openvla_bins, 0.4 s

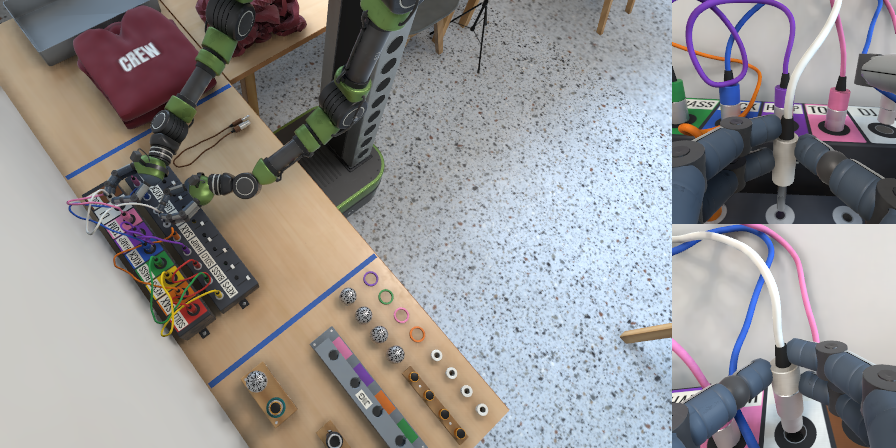R -584 -75 1170, -78 61 -15, -63 -74 24, 10, tips 0 -15 144, 12 9 146, -12 15 146. L -464 -29 1203, -78 58 -23, -63 -74 26, 8, tips 0 14 144, 12 -10 146, -12 -12 146. Base. Camera 2020, 9 -35 -93

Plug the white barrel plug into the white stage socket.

127 130 135 128 127 128 0 128 128 128 128 128 128 128 128 128 127 132 136 128 127 127 0 128 128 128 128 128 128 128 128 128 128 128 128
